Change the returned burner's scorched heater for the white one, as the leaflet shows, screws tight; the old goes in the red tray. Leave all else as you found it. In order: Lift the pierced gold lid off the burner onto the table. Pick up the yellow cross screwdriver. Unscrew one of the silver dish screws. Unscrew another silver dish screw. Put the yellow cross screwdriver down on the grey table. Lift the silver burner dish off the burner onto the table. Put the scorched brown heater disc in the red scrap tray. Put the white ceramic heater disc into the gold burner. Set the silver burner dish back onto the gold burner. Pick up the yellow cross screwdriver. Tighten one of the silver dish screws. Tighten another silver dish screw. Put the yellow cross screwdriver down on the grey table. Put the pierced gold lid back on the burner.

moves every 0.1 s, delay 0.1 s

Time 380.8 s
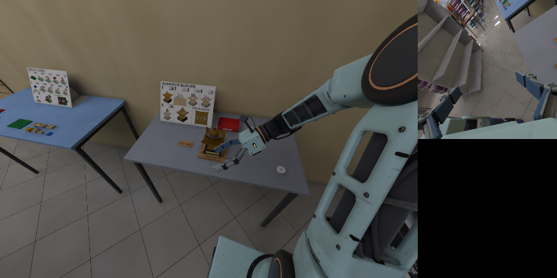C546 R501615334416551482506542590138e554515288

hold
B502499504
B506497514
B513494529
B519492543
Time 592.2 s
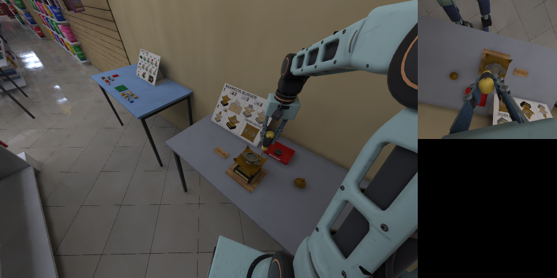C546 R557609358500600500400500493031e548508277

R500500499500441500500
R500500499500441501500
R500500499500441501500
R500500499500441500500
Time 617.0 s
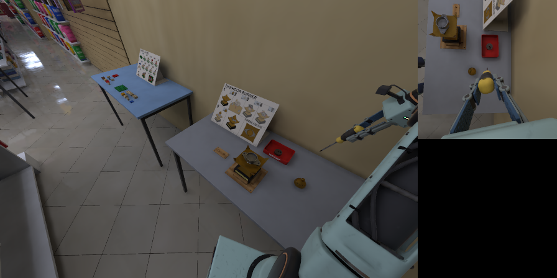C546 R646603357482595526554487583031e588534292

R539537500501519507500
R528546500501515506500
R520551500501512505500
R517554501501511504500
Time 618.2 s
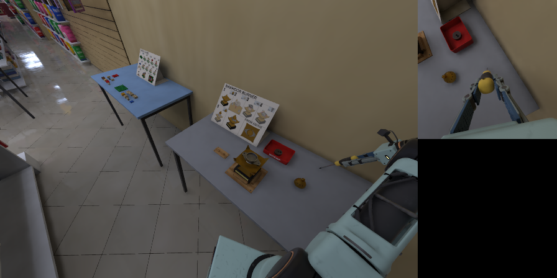C546 R669650358477591536585500553031e609566294

R505508492
R509514484
R512521479500500500500
R513521479
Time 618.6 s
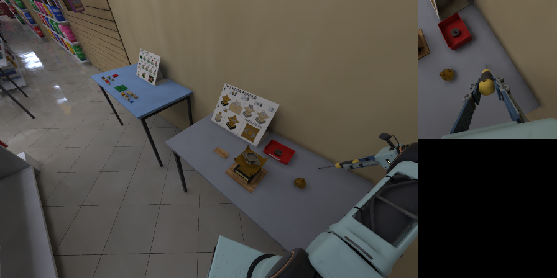C546 R672655352477591536585500553031e611569292

R512520481
R510518484
R508521485
R508523487
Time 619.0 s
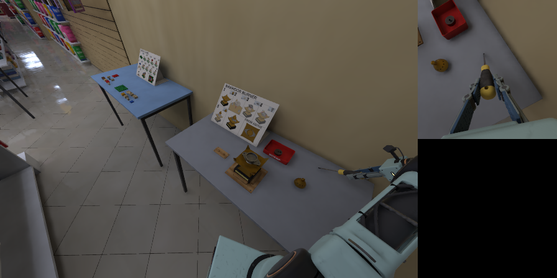C546 R677663345477590536585500553031e615575288

R508525488
R507525490
R505523492
R504521494
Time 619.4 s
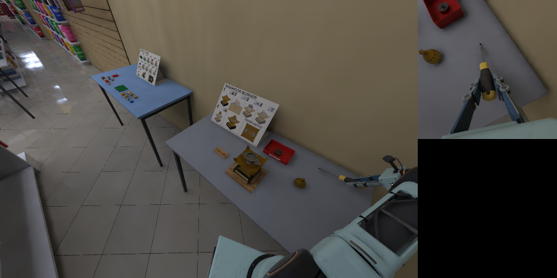C546 R680675340477590536585500553031e618584285

R503520495
R502518496500500500510
R502511497500500500509
hold
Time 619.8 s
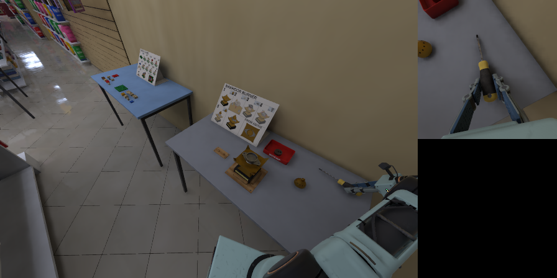C546 R681682338477590536585500553040e619591284

hold
R500500500500500499518
hold
hold
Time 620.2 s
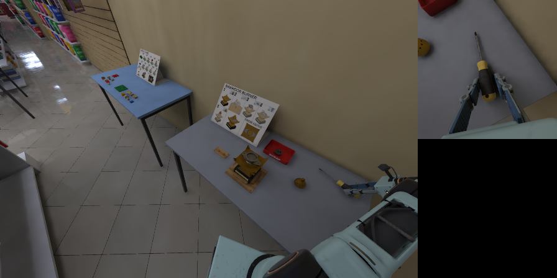C546 R681682338478591536585500553048e619590284

hold
hold
hold
R501487498
R502474497500500500486
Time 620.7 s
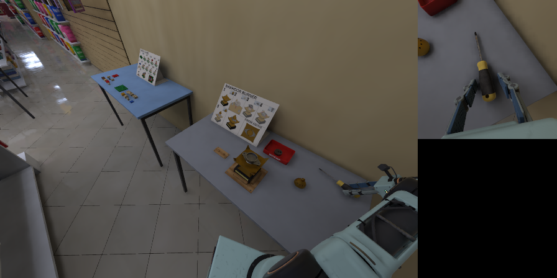C546 R681682338478591536585500553058e619588284

R500465496499501500500
R496465497499502501500
R490471500499504500500
R482480501499505500500
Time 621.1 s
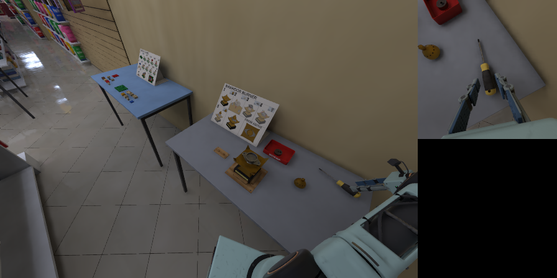C546 R681667337479591536586500551044e616573285

R469486503499508500500
R458489503498511500500
R450491503498512500500
R446494503498513500500
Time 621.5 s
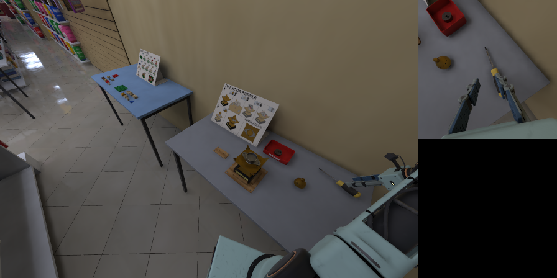C546 R666661338485591537592500539044e604549288

R445496503499513500500
R444496503499513501500
R444497503499514501500
R445497503499513501500
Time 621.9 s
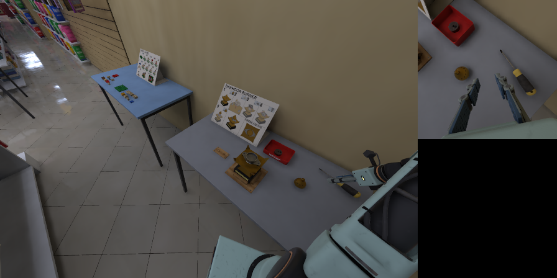C546 R643659339493592539598499519044e588531288

R448497503499512501500
R456497502500511501500
R470499502500507501500
R488500500
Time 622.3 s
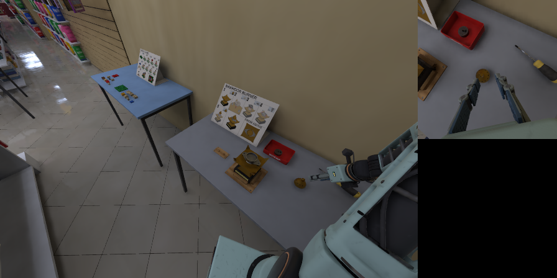C546 R622658340500592540600500501044e578522285

hold
hold
R500500500500500500500
hold
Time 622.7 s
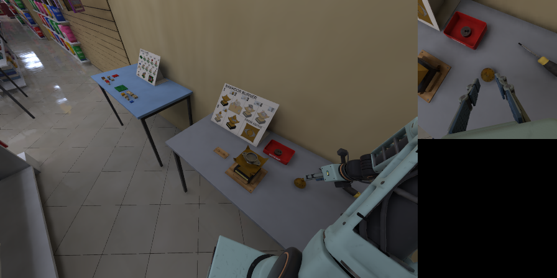C546 R620658340500592540600500500044e578522285

hold
R500509504
R499519508
R499524510
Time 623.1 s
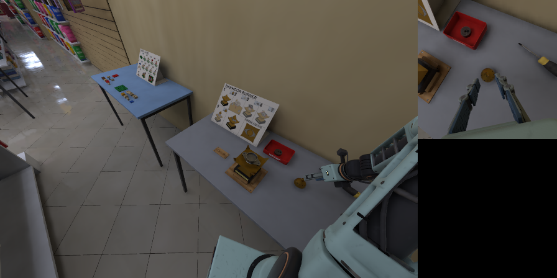C546 R620661341500592540600500500044e580525287

R498524510
R498522510
R498521509
R500513506
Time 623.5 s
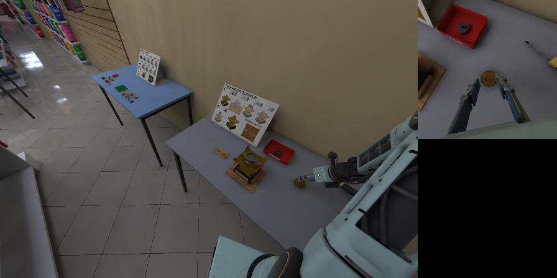C546 R619672346500592539600500500044e586532291

hold
hold
R499499499500500500467
hold
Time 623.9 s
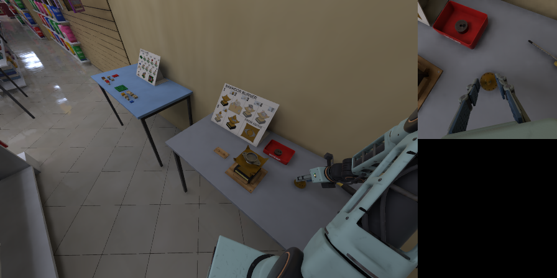C546 R620673347500592540600500500044e586532292

R500500500
hold
hold
hold
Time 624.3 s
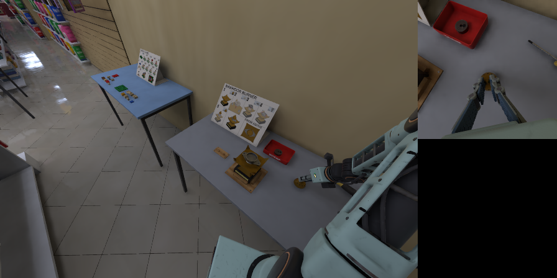C546 R620673347500592540600500500015e586532292

hold
R500500500500500500495
R500500500500500500504
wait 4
R499488500
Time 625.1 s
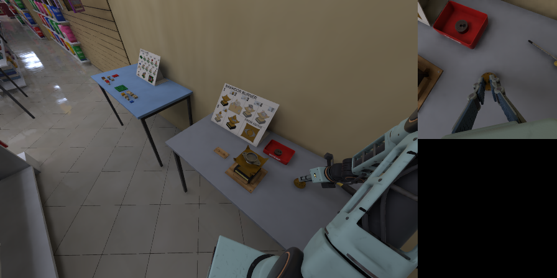C546 R619673347500592540600500500015e586532292

R498475501
R494461502500499500500
R489452503500498500500
R486448504499497500500
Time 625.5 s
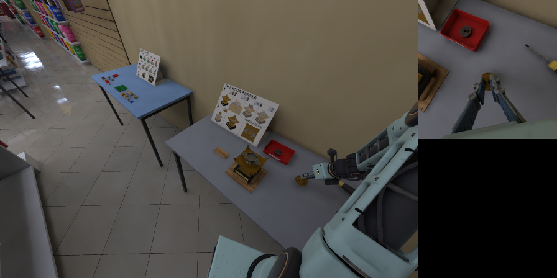C546 R618660347500592540600500501015e575523289

R482449505499497500500
R475454507500496500500
R467459509500495500500
R459470511499495501500
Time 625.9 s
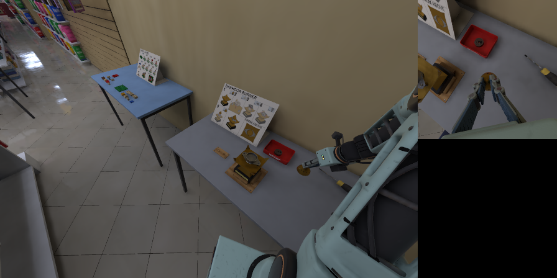C546 R608639349498592540600499506015e559513281

R453480513499494501500
R449490514500493500500
R447495514500493500500
R446499514500494501500
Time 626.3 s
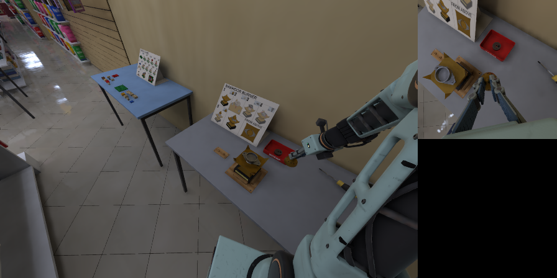C546 R585632355494592539599499516015e549509277

R446501514500494501500
R446501514501493501500
R448500514501493500500
R452500513500494500500
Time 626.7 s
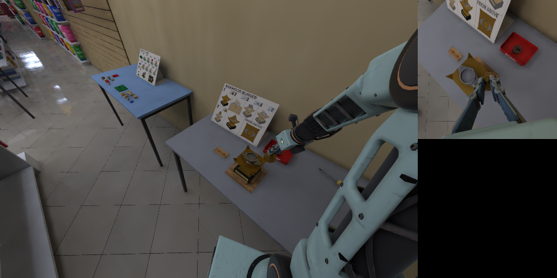C546 R561632361490592538597500525015e543508276

R459500511500495501500
R477500506
R492500501
hold
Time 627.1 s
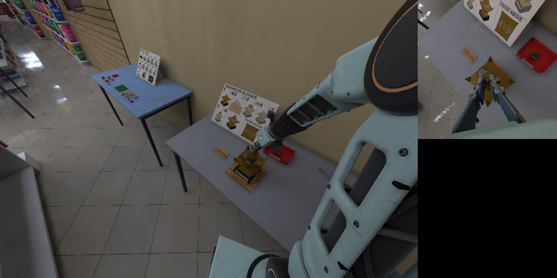C546 R550632364488592538595500530015e540508277

R501500500
hold
hold
hold
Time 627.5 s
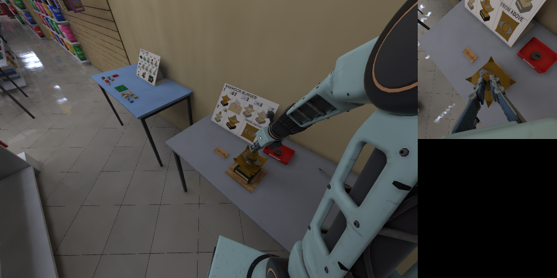C546 R550632364488592538595501530015e541508277

R500505501
R501510501
R501512501
R500510501
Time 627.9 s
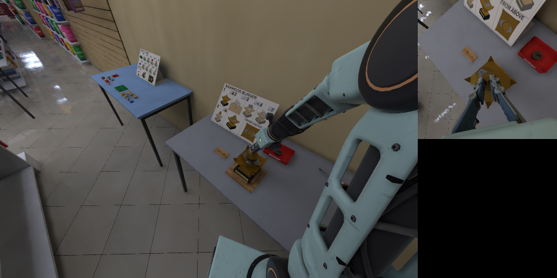C546 R550636364488592538595501530015e541509279

R500506500
hold
R500502500500500499500
hold
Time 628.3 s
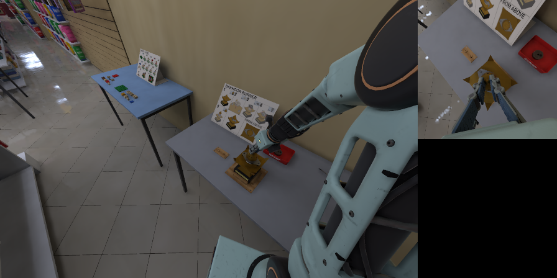C546 R550637365488592538596500530015e542509280

hold
R500502500500500500529
hold
hold
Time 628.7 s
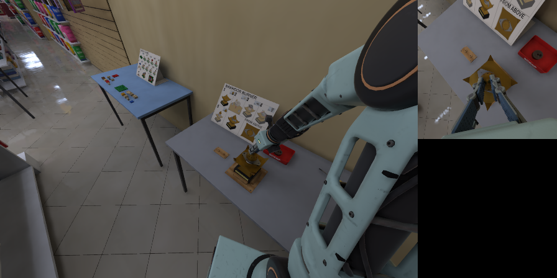C546 R550637364488592538596500529028e542509280

hold
hold
hold
R500498500
R501488499
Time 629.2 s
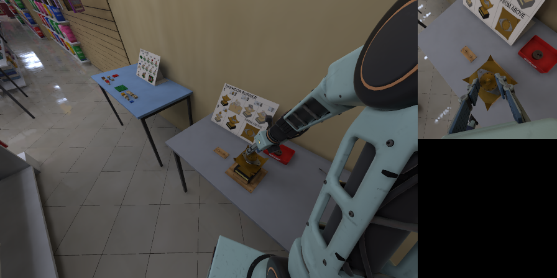C546 R550637364488592538596500529044e541509280

R501476497
R502465493
R503458491
R504454488
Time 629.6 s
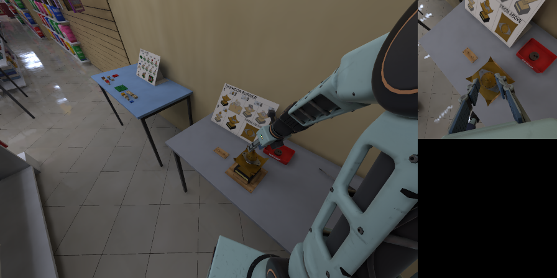C546 R551623362488591539596500530044e539505269

R505454486
R504459487
R503468490
R502483495
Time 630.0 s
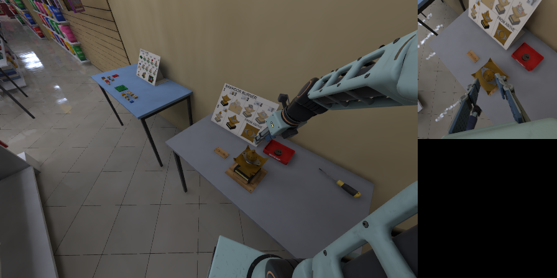C546 R553607357488591539596500530044e539503254

R501494499
hold
hold
hold
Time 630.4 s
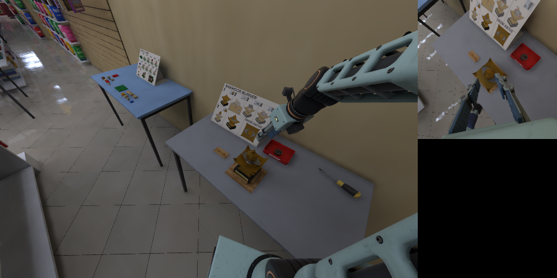C546 R553604356488592538596500530044e540503253

hold
hold
hold
hold
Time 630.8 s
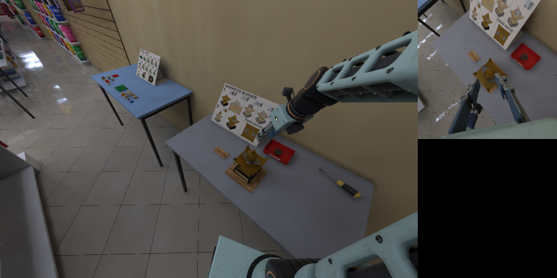C546 R553604356488592538596500530044e540503253

hold
hold
hold
hold
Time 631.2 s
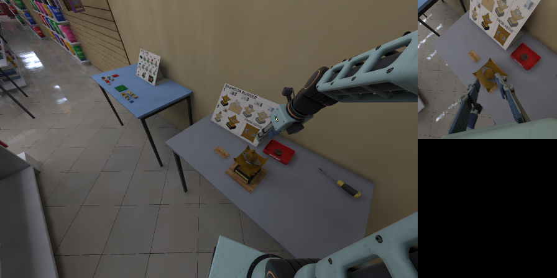C546 R553604356488592538596500530044e540503253

done
